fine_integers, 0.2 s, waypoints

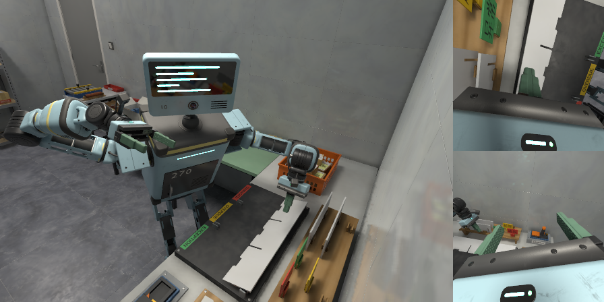R 401 -222 573, 85 49 -17, 52 -79 32, 110. L 486 234 225, 14 -31 -94, -92 -40 0, 0. Base. Camera 992 -377 885, -74 47 -48, 51 86 4
40119,-22156,57344,-21017,-9633,-19405,11000,48556,23424,22547,24512,-15997,4271,0,0,0,0

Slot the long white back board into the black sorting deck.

40117,-22162,57346,-21016,-9632,-19405,11000,47919,23166,21189,25004,-16281,4101,4000,-18,-6,1
